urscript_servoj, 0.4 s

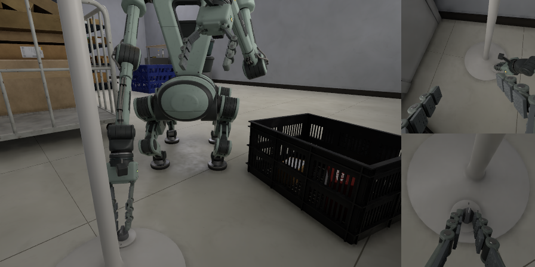R joints 36 -1 -28 22 14 -30 6, 665 -132 76, 43 6 -90, 18 -98 2, 20. L joints 22 11 -22 117 17 -97 10, 585 87 478, 54 -20 -82, -34 -94 0, 100. Torso joints 20. Camera 1146 105 487, -95 -4 -31, -4 100 -1
servoj([0.6213, -0.0131, -0.4917, 0.3788, 0.2496, -0.5299, 0.0981]) # right
rq_move(212) # right
servoj([0.3887, 0.1987, -0.3809, 2.0385, 0.2928, -1.6915, 0.1816]) # left
rq_move(34) # left
set_torso([0.020])

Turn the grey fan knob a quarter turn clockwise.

servoj([0.6208, -0.0127, -0.4922, 0.3812, 0.2481, -0.5313, 0.1000]) # right
rq_move(252) # right
